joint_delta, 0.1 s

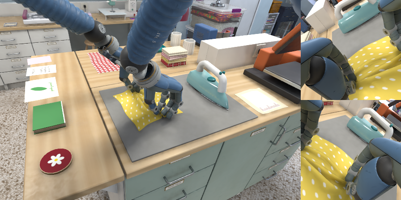R joints 114 -12 28 83 88 46 -53, 773 -25 891, 3 2 -100, 85 -52 1, 0, tips 28 69 193, 37 91 197, 7 91 196, -22 94 194. L joints 102 14 33 60 -13 -20 -41, 886 134 891, -1 -4 -100, -77 63 -2, 0, tips 29 -71 191, 37 -91 196, 8 -95 197, -22 -99 194. Torso joints 335. Camera 167 -178 1382, 78 24 -58, 33 -94 5

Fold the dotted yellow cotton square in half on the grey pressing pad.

R502500500501500501501500t502513495i499490497m500499500r500499500 L501500500500500499500500t500491498i499509498m500504500r500504500
